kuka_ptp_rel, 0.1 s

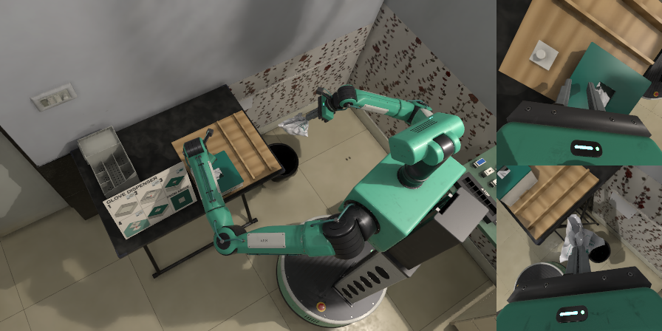R joints 25 45 -34 125 -129 76 8, 532 -180 904, 42 40 -82, 68 -73 -1, 2. L joints 48 34 -42 75 68 -88 123, 692 269 836, 6 -32 -95, -99 -16 -1, 31. Torso joints 649. Base. Camera 67 758 2383, 28 -35 -89, -68 -73 6

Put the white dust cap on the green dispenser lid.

R: GRIP(2.8)
L: PTP_REL {A1 0.43, A2 -1.18, A3 0.28, A4 -1.63, A5 -1.39, A6 1.25, A7 3.03}
L: GRIP(35.3)
